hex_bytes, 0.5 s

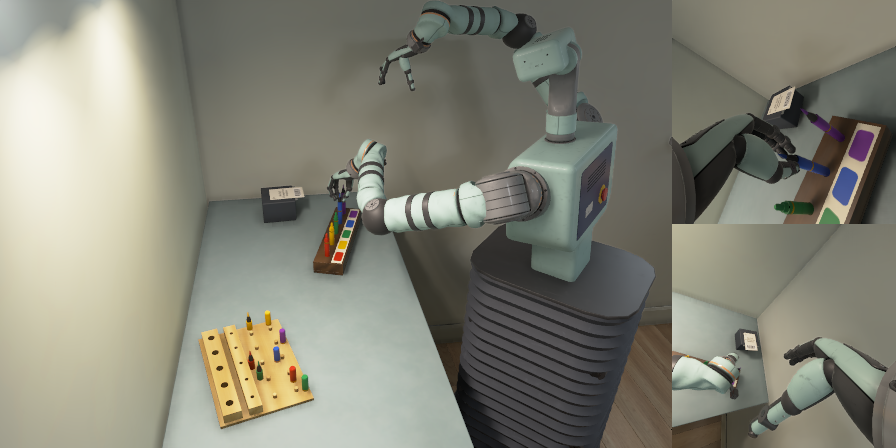R 158 439 1478, 0 100 0, -78 0 63, 81, tips 13 -10 103, 18 89 104, 3 90 105. L 1 805 1515, -10 99 -3, 84 7 -54, 11, tips 11 -28 104, 20 -50 105, 5 -54 105. Base. Camera 934, -1 51 86, 100 2 0

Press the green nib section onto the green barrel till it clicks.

7FE7F87FC80080080000080080080080080080080080080065685B66A7EF7F9760AD480C82F8018007C880C8007EB7FF800800800
